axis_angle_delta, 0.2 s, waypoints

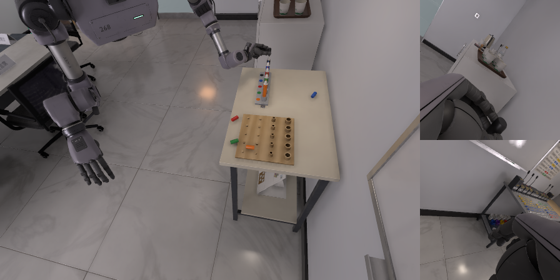R 380 -280 242, 0 0 -100, 100 0 0, 96, tips 15 -12 123, 26 105 124, 5 106 125, -16 106 122, -40 102 103. L 88 689 169, 47 84 -28, 87 -49 -1, 13, tips 15 -31 124, 22 -60 125, 5 -59 125, -12 -43 56, -28 -40 51. Base. Camera 956 -136 849, -58 26 -77, 52 85 -10

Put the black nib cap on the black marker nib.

left position: 0.0 0.1 -1.1; rotation: -0.14 -0.59 -0.79 0.1; gripper: 0.0; thumb: 0.1 -1.0 -0.3; index: 0.0 0.5 -0.2; middle: 0.0 0.4 -0.1; ring: 0.0 0.1 0.1; little: 0.0 0.1 0.1
base: 0.0 0.0 0.0
